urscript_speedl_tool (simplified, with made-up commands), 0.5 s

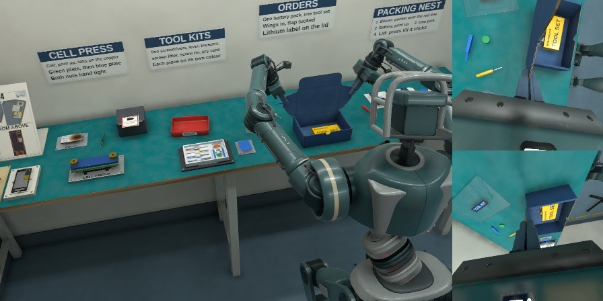R 469 971 1475, -48 87 -10, 21 1 -98, 1. L 190 970 1422, 48 87 9, 16 1 -99, 1. Base. Camera 1119, -3 65 76, 100 5 0

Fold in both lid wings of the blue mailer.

right: speedl(in_tool([-0.002, 0.019, 0.001, 0.21, 0.00, 0.36]), a=5)
right: rq_move(249)
left: speedl(in_tool([0.002, 0.020, 0.001, 0.20, -0.01, -0.36]), a=5)
left: rq_move(249)
set_base([0.000, 0.000, 0.000])
